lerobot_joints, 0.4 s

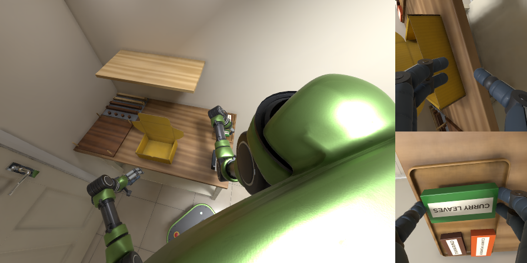R joints 33 11 81 -40 -97 -72, 428 -535 57, 9 -11 -99, 77 63 0, 90, tips 0 -54 146, 12 52 146, -12 52 147. L joints -3 0 91 11 -84 -79, 504 74 71, 18 -77 -61, -2 62 -79, 33, tips 0 26 146, 12 -25 147, -12 -25 147. Torso joints 775. Base. Head -37 56. Camera 90 -45 919, 44 -34 -83, -61 -79 0
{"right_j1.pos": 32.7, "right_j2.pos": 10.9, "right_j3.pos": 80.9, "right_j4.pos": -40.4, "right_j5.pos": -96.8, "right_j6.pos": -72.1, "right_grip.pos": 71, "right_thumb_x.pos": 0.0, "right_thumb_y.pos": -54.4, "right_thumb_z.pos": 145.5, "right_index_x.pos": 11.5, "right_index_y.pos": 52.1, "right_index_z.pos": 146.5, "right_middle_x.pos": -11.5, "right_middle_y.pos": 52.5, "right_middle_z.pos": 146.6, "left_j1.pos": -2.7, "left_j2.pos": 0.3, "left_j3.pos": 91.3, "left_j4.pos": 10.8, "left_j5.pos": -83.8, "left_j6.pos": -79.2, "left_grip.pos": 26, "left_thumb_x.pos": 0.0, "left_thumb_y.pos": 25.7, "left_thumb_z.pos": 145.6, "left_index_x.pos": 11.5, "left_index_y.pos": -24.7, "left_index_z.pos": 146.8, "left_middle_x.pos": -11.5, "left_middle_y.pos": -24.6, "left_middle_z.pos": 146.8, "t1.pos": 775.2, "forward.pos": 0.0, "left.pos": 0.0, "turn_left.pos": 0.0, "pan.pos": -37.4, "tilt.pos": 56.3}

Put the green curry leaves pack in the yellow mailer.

{"right_j1.pos": 21.1, "right_j2.pos": 1.3, "right_j3.pos": 98.3, "right_j4.pos": -41.1, "right_j5.pos": -101.2, "right_j6.pos": -73.6, "right_grip.pos": 59, "right_thumb_x.pos": 0.0, "right_thumb_y.pos": -45.5, "right_thumb_z.pos": 146.3, "right_index_x.pos": 11.5, "right_index_y.pos": 44.8, "right_index_z.pos": 146.6, "right_middle_x.pos": -11.5, "right_middle_y.pos": 45.2, "right_middle_z.pos": 146.8, "left_j1.pos": -2.7, "left_j2.pos": 0.3, "left_j3.pos": 91.3, "left_j4.pos": 10.8, "left_j5.pos": -83.8, "left_j6.pos": -79.2, "left_grip.pos": 26, "left_thumb_x.pos": 0.0, "left_thumb_y.pos": 25.8, "left_thumb_z.pos": 145.5, "left_index_x.pos": 11.5, "left_index_y.pos": -24.5, "left_index_z.pos": 147.1, "left_middle_x.pos": -11.5, "left_middle_y.pos": -24.7, "left_middle_z.pos": 146.8, "t1.pos": 775.2, "forward.pos": 0.0, "left.pos": 0.0, "turn_left.pos": 0.0, "pan.pos": -37.3, "tilt.pos": 56.3}
